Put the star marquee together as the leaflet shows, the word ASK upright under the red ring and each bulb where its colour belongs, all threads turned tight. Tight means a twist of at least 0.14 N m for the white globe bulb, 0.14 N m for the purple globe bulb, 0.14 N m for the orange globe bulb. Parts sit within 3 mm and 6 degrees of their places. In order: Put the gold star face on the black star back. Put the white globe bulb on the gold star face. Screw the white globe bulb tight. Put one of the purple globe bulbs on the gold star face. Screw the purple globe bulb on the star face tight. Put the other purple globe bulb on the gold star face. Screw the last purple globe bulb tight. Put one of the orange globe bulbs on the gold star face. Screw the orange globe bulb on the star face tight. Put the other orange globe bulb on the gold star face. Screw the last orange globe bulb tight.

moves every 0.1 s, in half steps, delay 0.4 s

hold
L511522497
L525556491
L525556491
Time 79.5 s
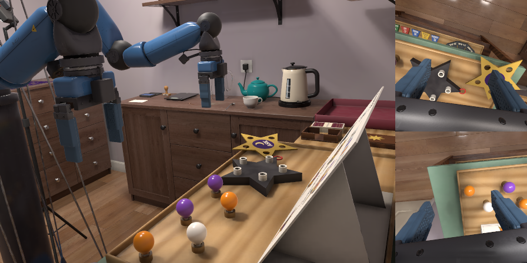C517 R456546387500600500544500590094e389510425 L511553505500600500544500590094e437512531

L512526495
L503504499
R497498501
hold
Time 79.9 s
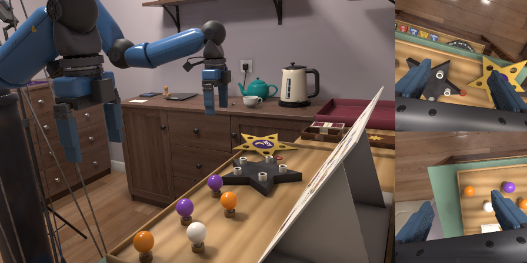C517 R456546387500600500544500590094e389510425 L515562504499600500544500590094e440510530

hold
hold
hold
hold
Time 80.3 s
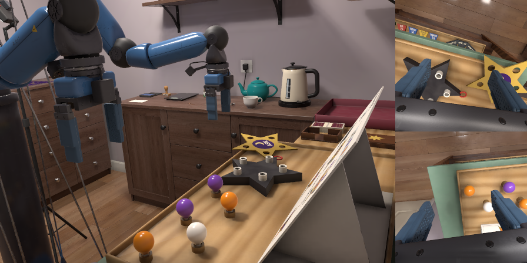C517 R456546387500600500544500590094e389510425 L515562504500600500544500590094e440510530

B502502499
B505506499
B508510498
B511513497
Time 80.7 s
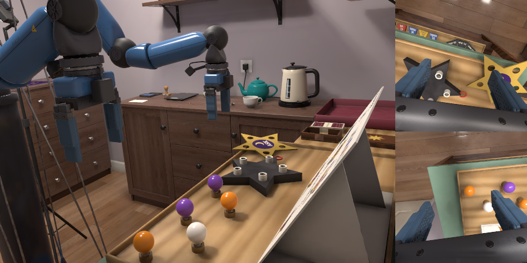C517 R456546387500600500544500590094e389510425 L515563504500600500544500590094e440510530

B514516495
B518520495
B520523494
B523526493
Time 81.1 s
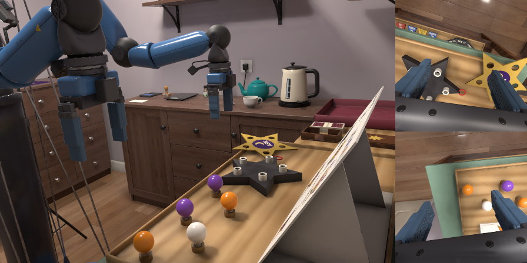C517 R459545388500600500545500589094e393510427 L519562505500600500545500589094e445510531

B525528492
L502500501 B527531492
B528533492
B530535491
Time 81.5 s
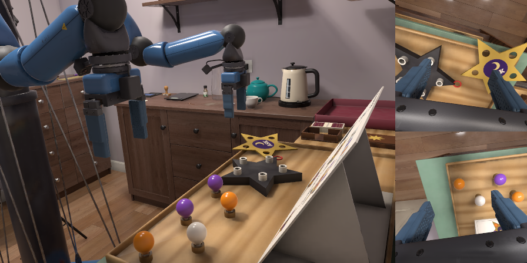C517 R469546392500600500546500589094e404510431 L532562507500600500546500589094e457510535

B532536490
B533538490
B533538490
B534538490
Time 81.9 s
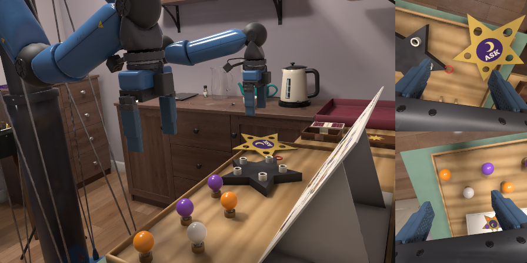C517 R484546396500600500549500587094e420510437 L549562509500600500549500587094e476510539

B534539490
B534539490
B533538490
B532537491
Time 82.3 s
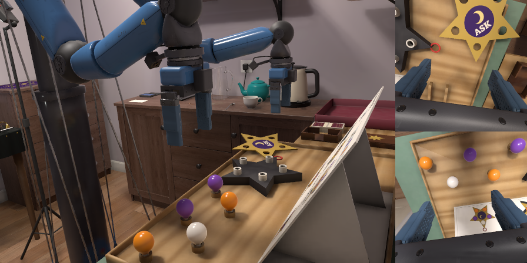C517 R502546400500600500551500586094e438510443 L570562512500600500551500586094e497510544

B531536491
B529534491
B528532492
B526529492
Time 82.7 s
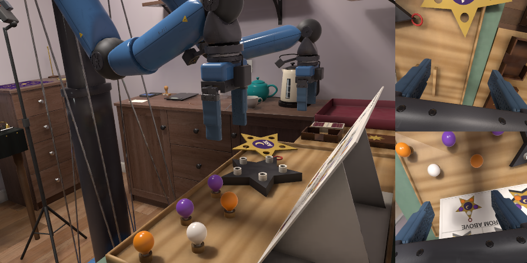C517 R519546404500600500554500584094e457510449 L591563514500600500554500584094e519510548

B524527493
B521524494
B518521495
B515518495
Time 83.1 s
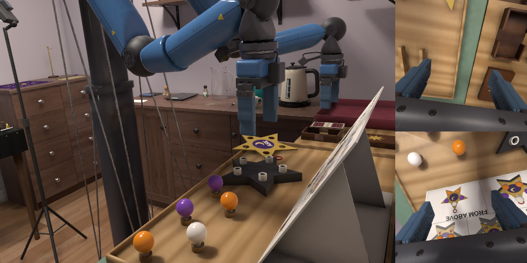C517 R534546407500600500556500583094e473510454 L609563515500600500556500583094e538510551

B513515496
B510511497
B506508498
B503504499
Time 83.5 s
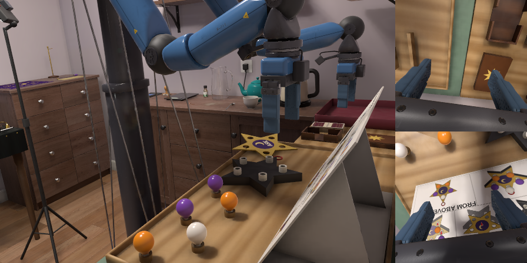C517 R544546409500600500557500582094e484510456 L621563515500600500557500582094e550510552

hold
hold
hold
hold
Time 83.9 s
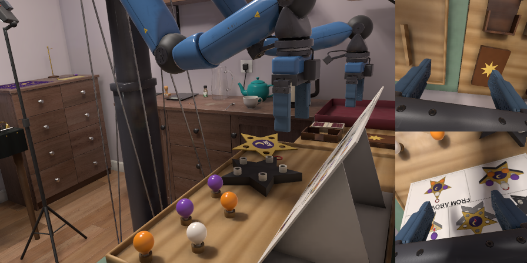C517 R548546410500600500558500581094e488510458 L625563515500600500558500581094e555510553

hold
R503502508500494500467 L495502502500500500460
R513516545495466497500 L464510504500504500460
R524530585494438495500 L431518507500508500460
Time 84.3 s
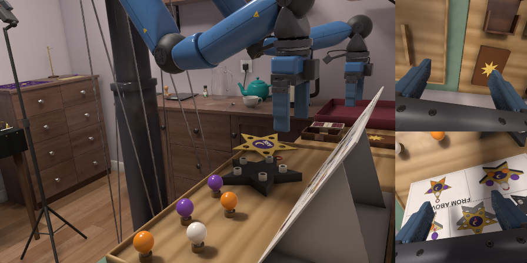C517 R547546410500600500558500581094e488510457 L625562515500600500558500581094e555510553

R524534605497424501500 L415520512500508500460
R522532609499422506500 L413520511500508500471
R525536608501422507500 L414522509500508500500
R529538605500424504500 L417524508500508500500
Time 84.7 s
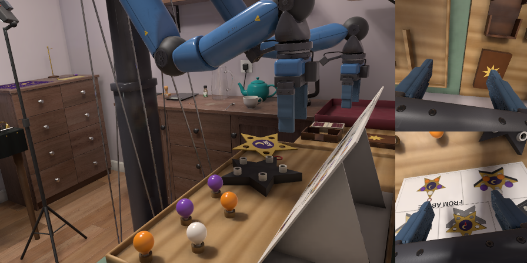C517 R551549419502600498536501593094e486513464 L618565516500600500560500580075e548514555

R529538603499424502500 L418524511500508500500
R529536603500422500500 L418522514500508500500
R527536604500418500500 L418520518500510500500
R524536605499414497500 L418520523500510500500
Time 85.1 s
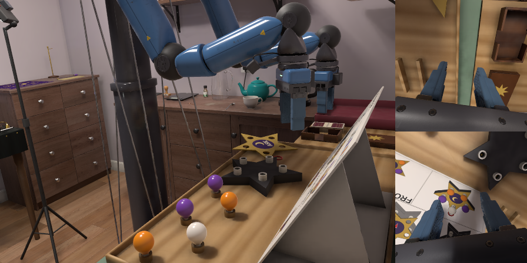C517 R556557443499600497477503597061e485516474 L598569518501600500565499576046e532522562

R521538606499408497500 L418520527500510500500
R520540605499402497500 L420520533500510500500
R520540601499400497500 L424520537499510502500
R518538595499398497500 L425518540499510502500
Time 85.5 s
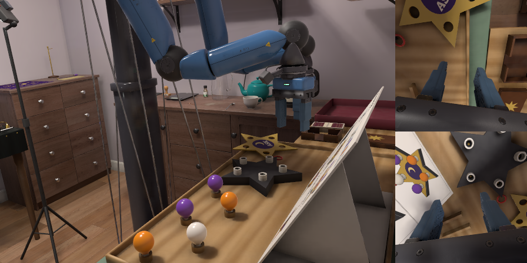C517 R562566466501600496424504565061e484518483 L580574522501600500570499571046e518525571

R514536591499398497500 L428518543500510500500
R511536587502398496500 L429518549500510500500
R510536584502398496500 L434518549500508500500
R510536584502398496500 L438518545500508500500
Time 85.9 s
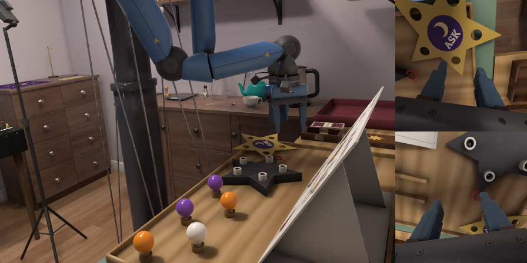C517 R567575488505600497400505494061e484518490 L563578530501600500576499565046e503525584

R509536582504408497500 L446520539500508500500
R508538576504422497500 L452524536500506500500
R504538561501452498500 L461526527
R505534543501482498500 L472526519
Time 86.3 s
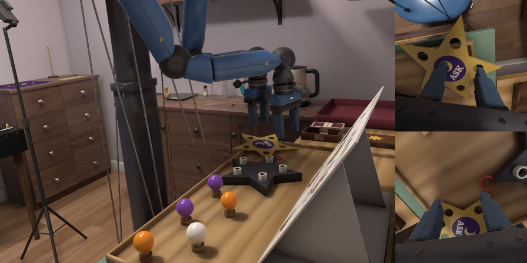C517 R569583507507600503434507425061e486517495 L548582540502600500580499560046e491521597

R502520522 L485516510
R502506505
hold
hold
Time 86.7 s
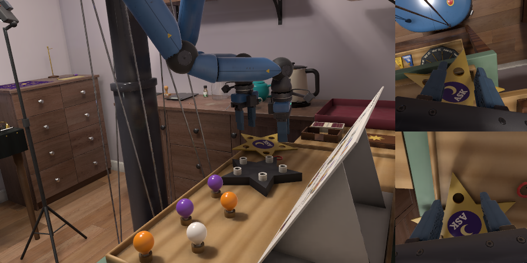C517 R570591521506600506468508406061e491514499 L540588546502600500582499558046e485518605

hold
hold
R503514499 L503516499498502499500
R505528498 L506532497
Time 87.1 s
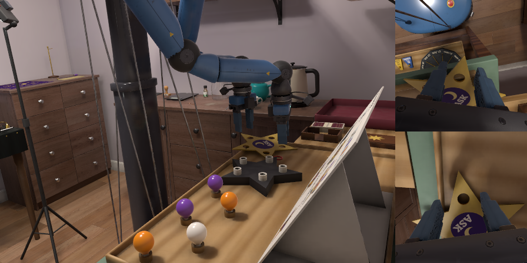C517 R570592522507600507468509406061e491514500 L539589547502600500582499558046e485517605

R505528498 L505532498
R503522499 L503522499
R500518500 L501516498501500498500
R500512500501500498500 L498512499
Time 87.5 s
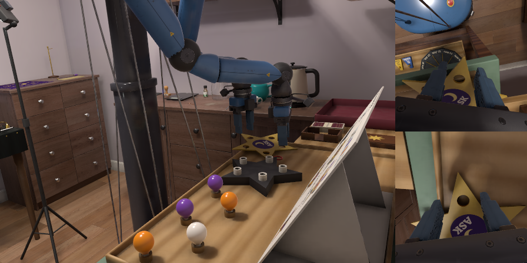C517 R571595522507600507467508406061e493513500 L540592546502600499582499557046e485518604

R500506500 L497506501
L500502500
R500506500
R500506500499500502494 L503500499499500502494
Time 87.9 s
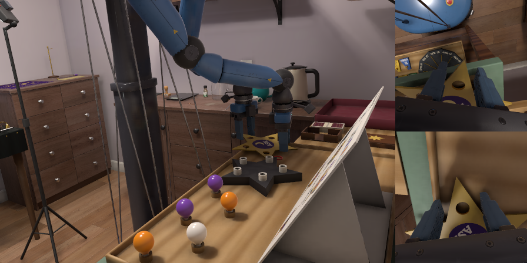C517 R571599522507599507468509406061e494512500 L540596546503600500582498557046e486518604

L502500501
L502500501500500500500
hold
hold
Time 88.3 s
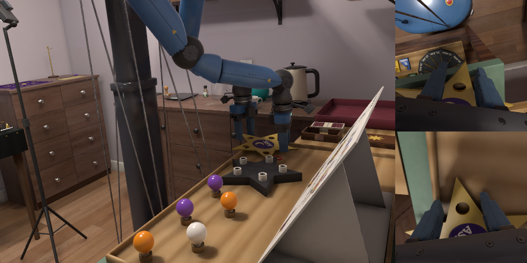C517 R571599522507599508468510406060e494512500 L540597546502600499582498557046e486518604

R499506497497502501494 L500500500500500500494
hold
R497506496497500501500
R496506498497500501494 L503500499500500500494
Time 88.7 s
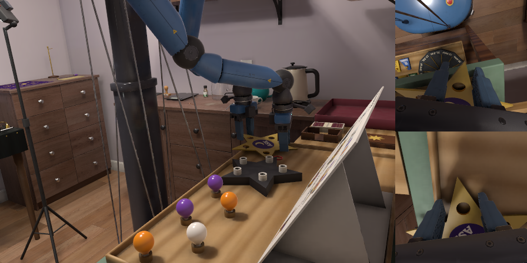C517 R571599522507599508468510406055e495512500 L540597546503600499582498557040e486518604

R496506498
R496504500 L504498497500500500494
R495494502 L504490497
R494484499499500502494 L504482497
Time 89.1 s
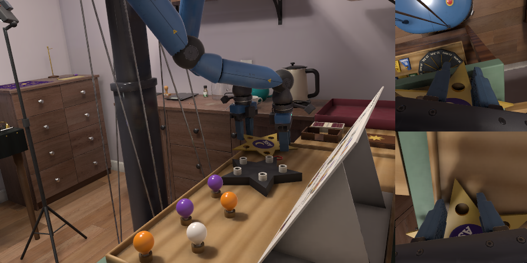C517 R572599522508599508467510406049e494512500 L540597547502600499582498557035e486518604

R493476492499506502500 L505474496499506497500
R490470481499514502500 L509470491499514497500
R484466469499524502500 L514466487498524499500
R481468459501532503504 L520468483498532499500
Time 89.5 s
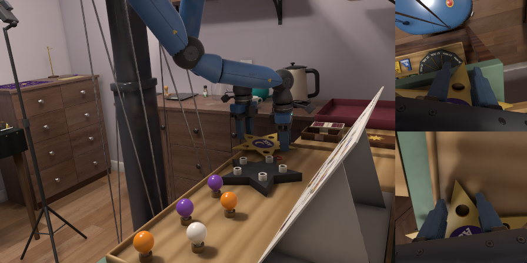C517 R572598521508599507467509406047e494513500 L540595547502600500582499557034e486518604

R479480453501534503500 L523480478498534499504
R477494454501534503500 L524494476498534499500
R476498456499536502500 L525500475498536499500
R475498458499536502500 L526500473498536499500
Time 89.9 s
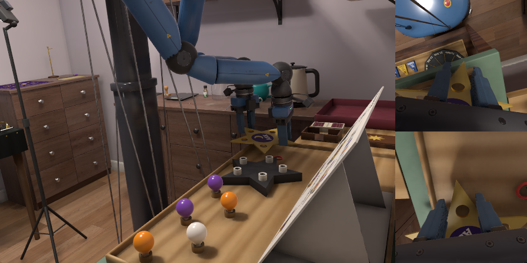C517 R569591514509600505452508413047e487516497 L542588545502600499591499542034e486519602

R474498459501534503500 L525498470496534498500
R473500461501534503500 L524500467496534498500
R473500461501536503500 L525500466496534498500
R472498463501536503500 L526498464496536498500
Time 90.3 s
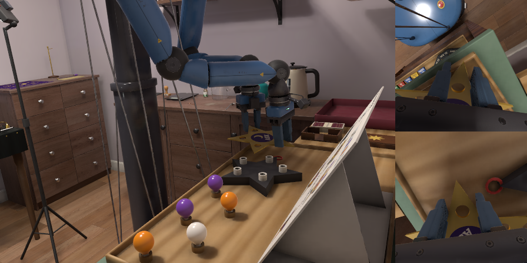C517 R565590504509600501430508429046e481519493 L547588540501600499599499516034e490521598

R471498465501534503500 L525498461496536498500
R470498466501534503500 L524500458496534498500
R469498468501534503500 L523500456496534498500
R470498471501536503500 L523498456496536498500
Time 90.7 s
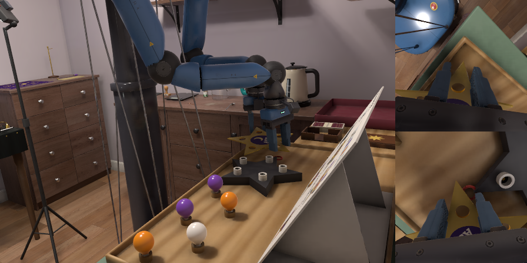C517 R560590494509600499414507450046e475521491 L551588534500600498599499490034e495523593

R469498473504536502500 L522498453496536498500
R471498474504534502500 L521498450497534501500
R470496475502534501500 L520498449497534501500
R472496476502534501500 L518500448496534500500
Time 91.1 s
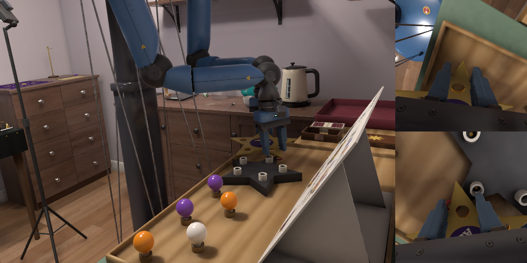C517 R553590486507600496404506474046e470523489 L556588527500600498593499464034e502525586

R471496478504534502500 L514500447496534500500
R473496479504536502500 L514498444496534500500
R473496482502536501500 L512498443497536501500
R473496482502534501500 L510500442497536501500
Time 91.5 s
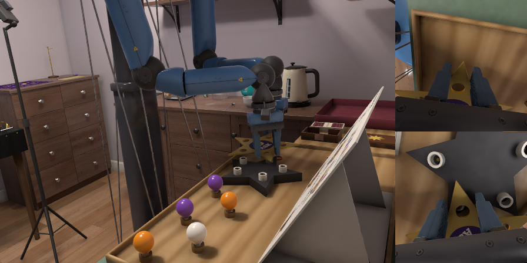C517 R547590478505600494400505501046e464524488 L560589517499600498580500440034e509526579

R475496483503534499500 L508500441495534502500
R476496485503536499500 L506500440495534502500
R477496488504536500500 L504500441497534501500
R480496487503534499500 L502498440497534501500
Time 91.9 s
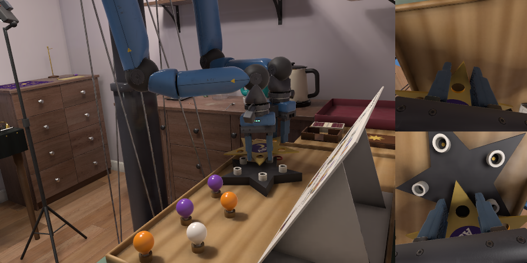C517 R540590473502600493404503527046e460525488 L563589507498600499561500421034e516525570

R481496488503534499500 L500498439496536503500
R481496490503534499500 L497500437498536504500
R482496491503534499500 L494500438498534504500
R482496491503534499500 L492500437496534503500
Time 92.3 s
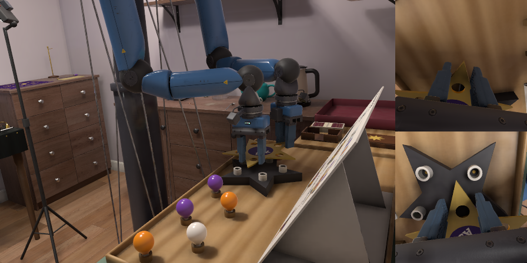C517 R534590469499600493415503552046e456525488 L566589495498600499539500408034e522523561

R484496492504536497500 L489500438496534503500
R486494493504536497500 L489500440499536502500
R489494492501534498500 L487500439499536502504
R490496493501534498500 L484500440498534504500
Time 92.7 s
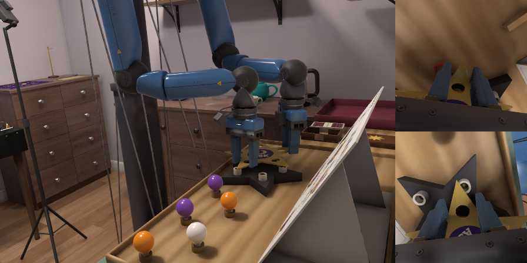C517 R528590466496600495431501572046e453525488 L566589482496600500513500401033e527520550

R492496494502532496500 L481500445498532504500
R494496495502530496500 L480502451498530504500
R497500496501524498500 L484508462499524502500
R502504496501516498500 L486510475499516502500
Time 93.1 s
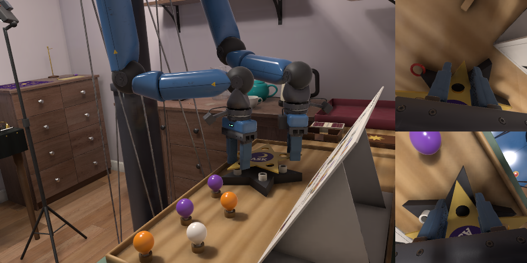C517 R524589464495600497453500588046e451526488 L565589469496600501486500401033e531514538

R505504498 L489508487
R507500499500502496500 L491504495500502504500
hold
L493502501
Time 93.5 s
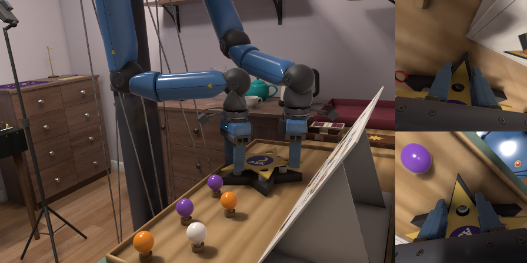C517 R522590462494600498469500595046e450526489 L563591461497600501469500405033e532509530

hold
hold
hold
R507494499500500500500 L490500502
R506490501 L490500502500500504500
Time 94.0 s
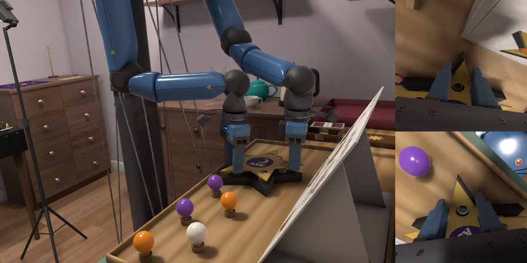C517 R521591462494600498470500595046e449526489 L563591460496600501468500405033e533508529

R506490501500500500500 L490500502501500507500
hold
L493500501
hold
hold
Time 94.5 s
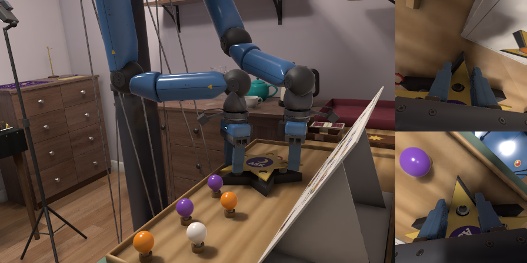C517 R521590463492600499470499596046e450526489 L562591460495600501467499405033e533508529

L492500503499498502500
R507498499499498497500 L492502503
R507500499 L492506503
R508502497 L492506503
R508502497 L493506501501498503500
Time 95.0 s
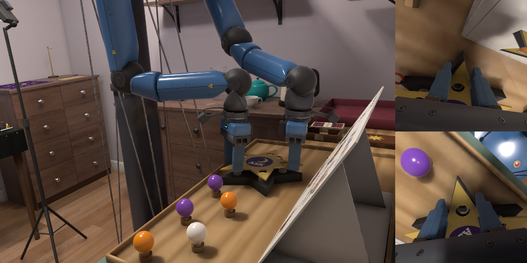C517 R521590463492600499470499596046e450526489 L562591460494600501468499405033e533508529

R507502499 L493506501
R509500500 L493506501
R509500500
L493502501
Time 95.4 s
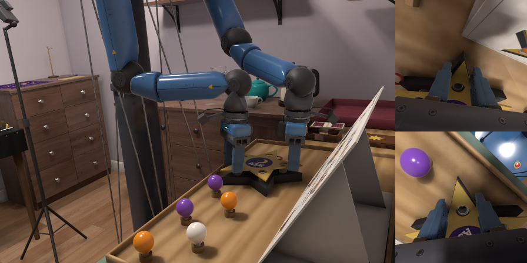C517 R521591462491600498469499595046e450526488 L562592461494600501469499405033e533508529

hold
hold
R507502499 L492508503
R507506499 L492512503
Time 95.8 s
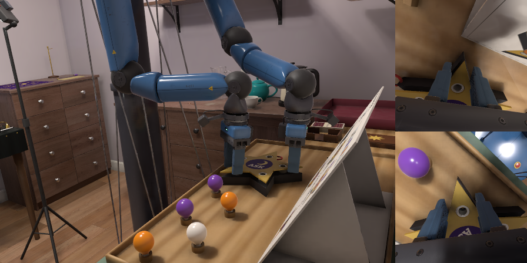C517 R521592462491600498470499595046e451526488 L562593461494600501469499405033e533508528

R509508500 L493512501
R509506500 L493510501
L493508501
R508498497500500496517 L493504501501500503515
hold
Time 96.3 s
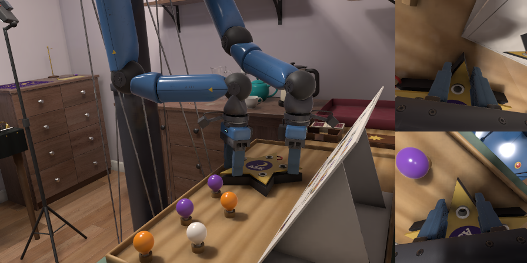C517 R521593462491600498469499595046e451526488 L562594461494600501469499405033e534507528

hold
R509496500
L497500501
hold
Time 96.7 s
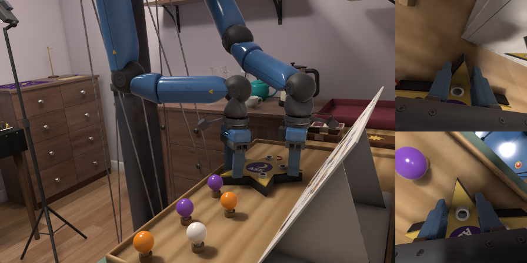C517 R521594462492600498470499595046e451526488 L562595461494600501469499405033e534507527

hold
hold
hold
R498476499 L500476500
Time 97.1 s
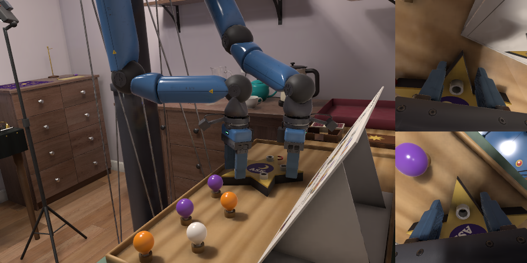C517 R522594462493600498470499595063e451526488 L561596461493600501469499405048e534507527

R498450499 L500452500
R500442500 L499442502
R499444502 L499442502
R500444500 L499444502
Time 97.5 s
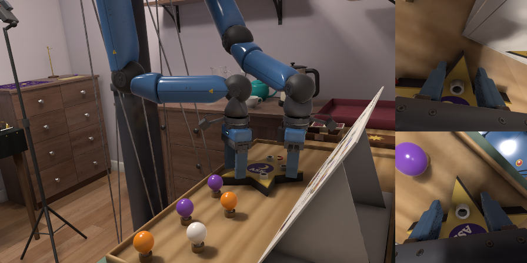C517 R522593462493600498470499595063e450526488 L561595461493600502469499405048e533508528

R500448500 L500448500
R502468501 L500468500
hold
R500500500
